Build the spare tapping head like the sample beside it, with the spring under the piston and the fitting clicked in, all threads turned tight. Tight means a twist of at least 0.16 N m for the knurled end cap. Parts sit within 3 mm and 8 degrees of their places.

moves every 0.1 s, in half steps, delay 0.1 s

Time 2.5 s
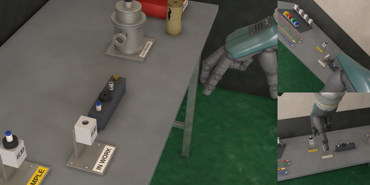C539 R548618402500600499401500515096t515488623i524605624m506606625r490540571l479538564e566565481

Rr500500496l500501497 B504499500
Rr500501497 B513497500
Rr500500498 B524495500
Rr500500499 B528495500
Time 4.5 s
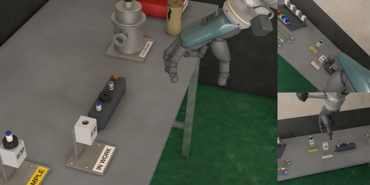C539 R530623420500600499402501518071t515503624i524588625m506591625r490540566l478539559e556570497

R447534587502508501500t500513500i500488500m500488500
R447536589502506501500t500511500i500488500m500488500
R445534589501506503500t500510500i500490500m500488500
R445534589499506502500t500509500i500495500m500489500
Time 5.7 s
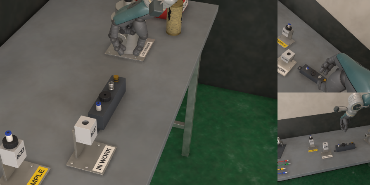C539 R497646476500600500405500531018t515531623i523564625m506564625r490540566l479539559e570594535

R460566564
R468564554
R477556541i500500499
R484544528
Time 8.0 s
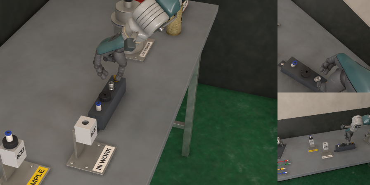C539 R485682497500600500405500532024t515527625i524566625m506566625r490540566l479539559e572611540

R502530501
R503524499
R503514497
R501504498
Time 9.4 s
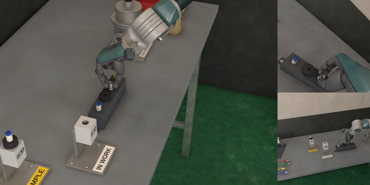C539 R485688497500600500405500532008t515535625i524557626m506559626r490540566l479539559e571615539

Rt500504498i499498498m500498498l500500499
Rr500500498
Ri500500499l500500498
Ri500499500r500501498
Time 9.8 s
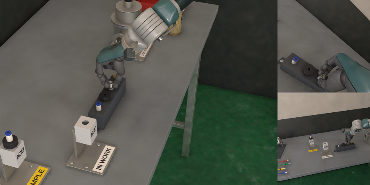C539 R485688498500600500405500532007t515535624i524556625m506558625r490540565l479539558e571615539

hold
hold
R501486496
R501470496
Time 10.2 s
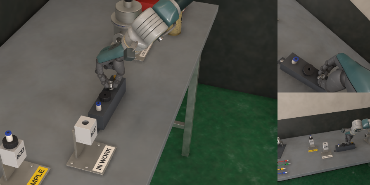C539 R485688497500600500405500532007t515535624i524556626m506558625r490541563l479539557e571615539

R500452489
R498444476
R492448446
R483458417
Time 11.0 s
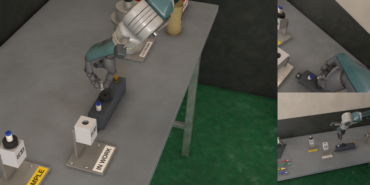C539 R480672475500600500405500532007t515535624i524556626m506558625r490541563l479539557e561607529

R478470394
R478478394
R482488402
R485496418
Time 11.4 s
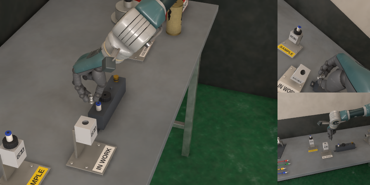C539 R475666454500600500405500532007t515535624i524556626m506558625r490541563l479539557e550605514

R491512443
R494522468
R500522487
hold
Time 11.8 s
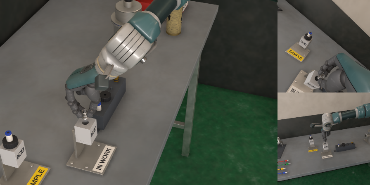C539 R472669444500600500405500532007t515535624i524556626m506558625r490541563l479539557e545606504

R503502499
R501500498
hold
hold
hold
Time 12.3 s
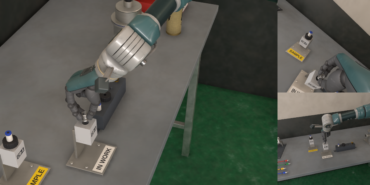C539 R472670444500600500405500532007t515535624i524556626m506558625r490541563l479539557e545607503

R503502497
R503504497
R503506497
R501506496
R501506496
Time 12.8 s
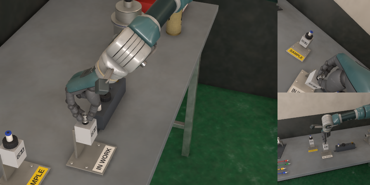C539 R472671444500600500405500532007t515535624i524556626m506558625r490541563l479539557e545607503

R503506497
R503508499
R503510499
hold
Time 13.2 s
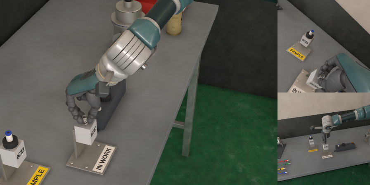C539 R472673444500600500405500532007t515535624i524556626m506558625r490541563l479539557e544608503

hold
hold
Rm500499500r500500499
Rt500501500i500499500r500500499
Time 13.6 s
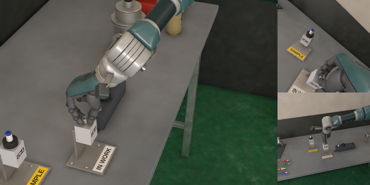C539 R472674444500600500405500532007t515535624i524556626m506558625r490541563l479539557e544609503

Rt500499500i500501500m500501500r500500501
Rt500498500i500501500r500500501
Rt500498500i500502500m500502500
Rt500498500i500503500m500503500
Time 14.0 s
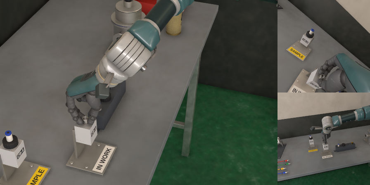C539 R472673444500600500405500532010t515533625i524557626m506560626r490541563l479539557e544609503

Rt500495500i500507500m500506500
Rt500494500i500509500m500506500r500500501l500500501
Rr500500502l500500502
hold
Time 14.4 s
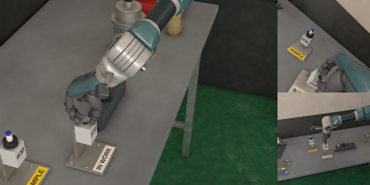C539 R472673444500600500405500532022t515528625i524565626m506566626r490541564l479539558e544609503

hold
Rl500500501
hold
Rr500499501
R503496499
R503482503
R506470513
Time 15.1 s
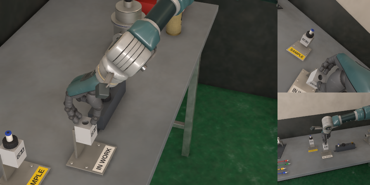C539 R472673444500600500405500532025t515527625i524567626m506567626r491540566l479539560e544608503

R512472538
R519486566
R524500592
R527506603
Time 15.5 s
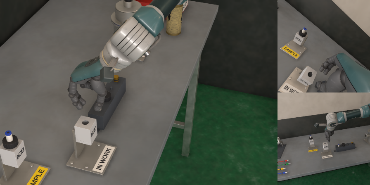C539 R475669454500600500405500532025t515527625i524567626m506567626r491540566l479539560e548606510

R528510606
R529512604
R529516604
R528518606
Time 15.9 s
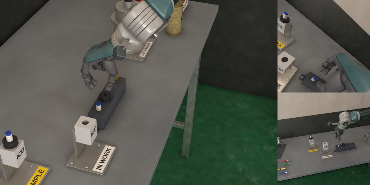C539 R481671475500600500405500532025t515527625i524567626m506567626r491540566l479539560e559607526

R526518605
R527518603e563508555
R524520594e560508547
R521522578e552508538
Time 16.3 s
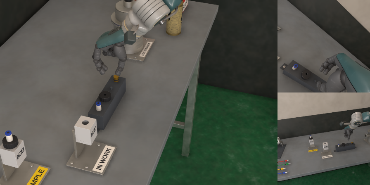C539 R486675497500600500405500532025t515527625i524567626m506567626r491540566l479539560e572609539

R515530552
R509536527
R504526506
R501510498
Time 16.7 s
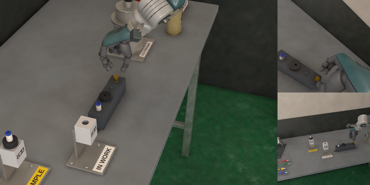C539 R489682507500600500405500532025t515527625i524567626m506567626r491540566l479539560e579611544

R501500496
hold
hold
R503516499
R502532501
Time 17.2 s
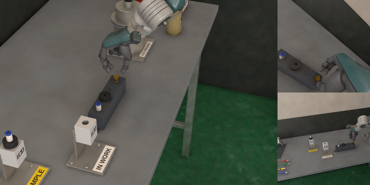C539 R489682507500600500405500532025t515527625i524567626m506567626r491540566l479539560e579612544

R502538501
R500530500
R503518499
R503506497
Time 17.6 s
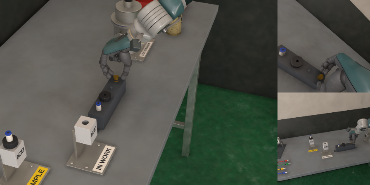C539 R489689507500600500405500532025t515527625i524567626m506567626r491540566l479539560e578615544

hold
hold
hold
Rt500506500i499493500m500494500
hold
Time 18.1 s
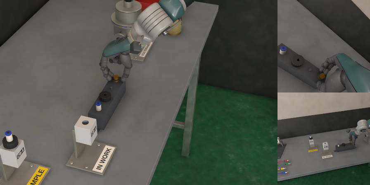C539 R489690507500600500405500532025t515527625i524567626m506567626r491540566l479539560e578615544

Rt500505500i500493500m500494500
Rt500505500i500493500m500494500
Rt500505500i500493500m500494500
Rt500503499i500496499m500494499
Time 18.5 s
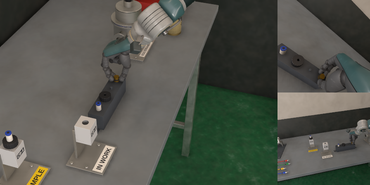C539 R489690507500600500405500532011t515533625i524559626m506559626r491540566l479539560e578615544

Rt500504498i499496498m500498498
Rt501509497i499495498m500497498r500500498l500500498
Rt501511497i499495498m500497498r500500497l501500497
Rt501510497m500496498
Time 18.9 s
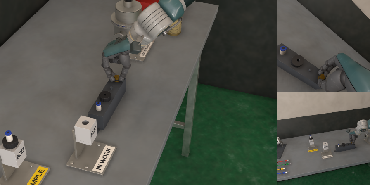C539 R489690507500600500405500532008t515534624i524557626m506558625r491540566l479539559e578615544

Rr500500497l501501497
Rr500500497
Rt501508498r500500497l500500498
R501496498r500500497l500500498
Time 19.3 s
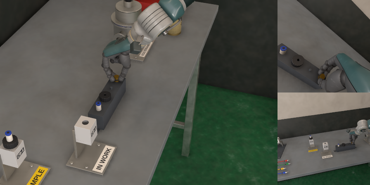C539 R489690507500600500405500532007t515535624i524557626m507558625r491540562l479540555e578615544

R501486498
R501470498r499501497l500501498
R503450499
R501434496
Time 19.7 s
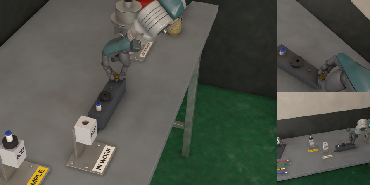C539 R489688507500600500405500532008t515534624i524556626m507558625r490540559l479540553e579614544

R501420490r500501499l500501498
R497412478
R489426447e475464480
R481448417t502509497r500502499
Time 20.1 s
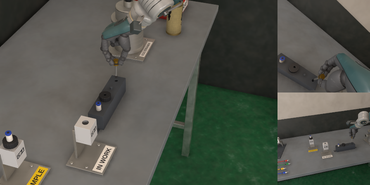C539 R488673506500600500405500532008t515534624i524556626m507558625r490541557l478542551e580609545

R477464398
R477468394
R478470394
R480470395
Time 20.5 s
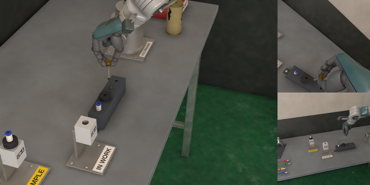C539 R483664488500600500405500532007t515535624i524557626m507558625r490543556l478542551e568604536

R480470397
R478470394
R477476394
R478482396
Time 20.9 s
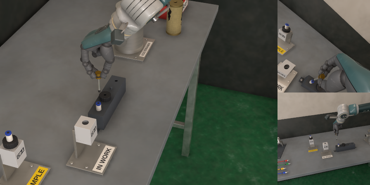C539 R479658467500600500405500532007t515535624i524557626m507558625r490543556l478542551e557600522

R480490408
R485498422
R489512447
R496522469
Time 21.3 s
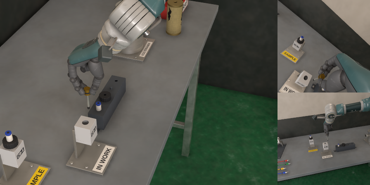C539 R474656448500600500405500532007t515535624i524557626m507558625r490543556l478542551e548599507

R500522487
hold
R501502498
hold
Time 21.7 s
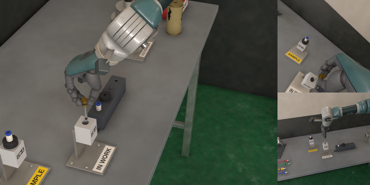C539 R473660445500600500405500532007t515535624i524557626m507558625r490543556l478542551e546601504

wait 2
R501504496
R500512494502500501500
R500520494
R500526494e496506492
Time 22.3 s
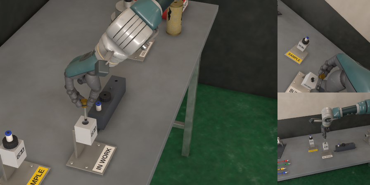C539 R473661444500600500405500532007t515535624i524557626m507558625r490543556l478542550e546602504

R501532498
R503534499
R503534499
R503530497
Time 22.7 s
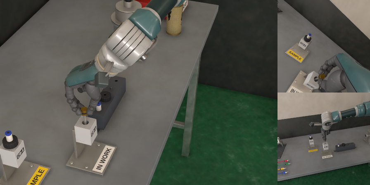C539 R472667444500600501405500532007t515535624i524557626m507558625r490543556l478542550e545604503

R503520497
R503510497
hold
R501502498
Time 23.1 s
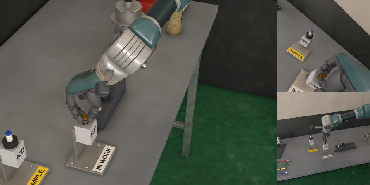C539 R473672444500600501405499532007t515535624i524557626m507558625r490543556l478542550e545606502

hold
hold
hold
R503500497
R503504499
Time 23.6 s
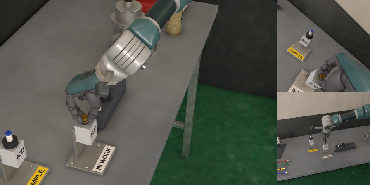C539 R472672444500600501405499532007t515535624i524557626m507558625r490543556l478542550e544606502

R503506499
R503506499
hold
R503502497
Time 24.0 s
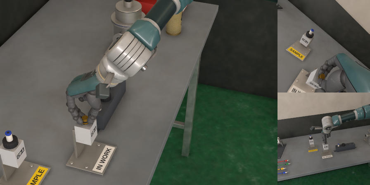C539 R472673444500600501405499532007t515535624i524557626m507558625r490543556l478542550e544607502

hold
hold
R501500498
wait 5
R503502499
hold
hold
Rt501504499i499497499m500498499
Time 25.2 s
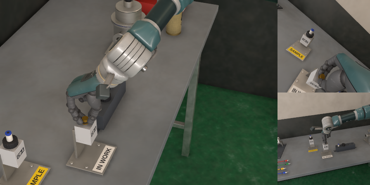C539 R472674444499600501405499532007t515535624i524556626m507558625r490543556l478542550e544607502

Rt499500500i500499500m500499500
R503500499t500499500i500501500m500501500
Rt500499500i500502500m500502500
Rt500498500i500503500m500503500
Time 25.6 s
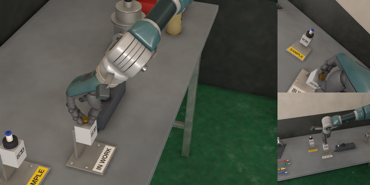C539 R472674444500600501405499532010t515533624i524557626m507559626r490543556l478542550e544607503

Rt500497500i500503500m500503500
Rt500490500i500512500m500508500r500499504l500499503
Rt500486500i500516499m500510500
R501500496t500493500i499516499r500497504l501498506
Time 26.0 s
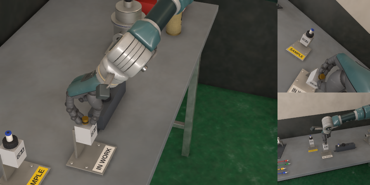C539 R473674444500600501405499532024t515526624i524565625m507565625r490542558l478541552e544607503

Ri499508499m500505500r500499505l500499503
Ri500499500r500499505
Rt500501500i500495501m500503500r500501503l500500502
Rm500501500r500500502
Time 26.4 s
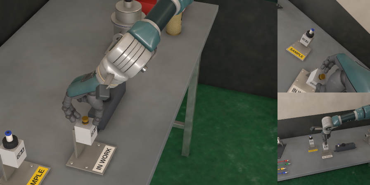C539 R472674444500600501405499532036t515522624i524574625m507572625r490540564l478540556e544607502

Rm500499500
R503492499l500500502
R503480499r500500501
R496474501
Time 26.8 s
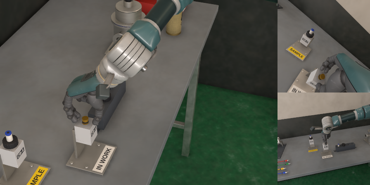C539 R473673444500600501405499532034t515522624i524571625m507571625r490540565l478540559e544607502

R482476504l501499501
R472486507
R472492507498500499500
R482498504
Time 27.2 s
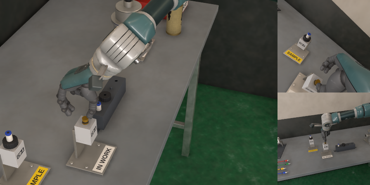C539 R468669445500600501405500532034t515522624i524571625m507571625r490540566l479539560e544605502

hold
hold
hold
R501512496
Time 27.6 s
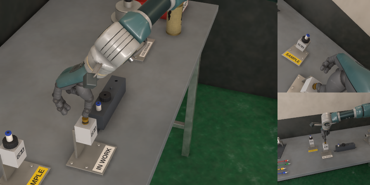C539 R467669446500600500405500532034t515522624i524571625m507571625r490540566l479539560e544606501

R499524496
R501532496
R503536499
R502540501
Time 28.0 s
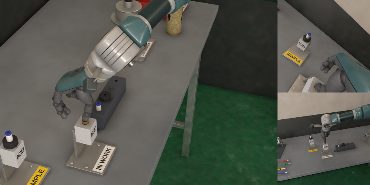C539 R467672446500600500405500532034t515522624i524571625m507571625r490540566l479539560e544607501

R502538501
R503528499
hold
Rt501498501
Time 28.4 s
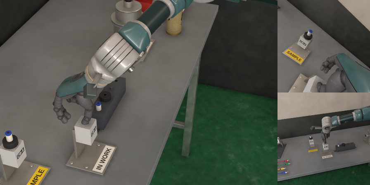C539 R466676446500600499405500532032t514524624i524571625m507571625r490540566l479539560e543610500

Rt501497501
Rt501497502
hold
Rt501497502
Rt502496501
hold
R505524498
R505528498t502496501
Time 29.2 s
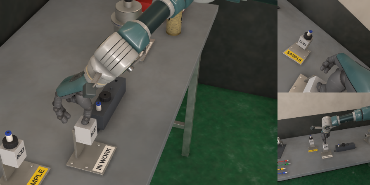C539 R466675446500600499405501532033t514523624i524571625m507571625r490540566l479539560e543610500

R505532498t502496501
Rt502495501
hold
hold
R505514498t503489501i500505500m500506500
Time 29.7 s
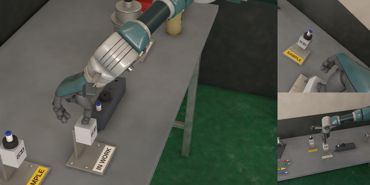C539 R466676446500600499405501532033t514523624i524571625m507571625r490540566l479539560e543610500

R506496500t503488501
R510472508t503487501i500504500
R518452521t502487500
R530458551
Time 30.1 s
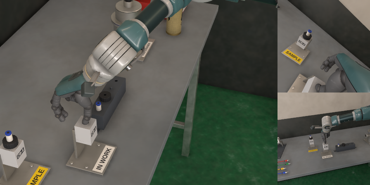C539 R466674447501600500405501532044t516517625i524576625m507577625r490540566l479539560e544609501

R536482583t498502499
R536508600t498507500
R536518600
R538528595t499504500
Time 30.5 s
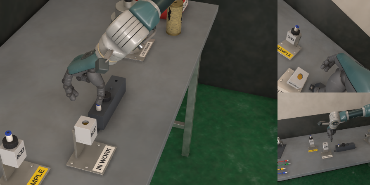C539 R472669461500600500405500532049t516513624i524576625m507577625r490540566l479539560e551605515

R536530589
R533534580
R527534567
R519538543
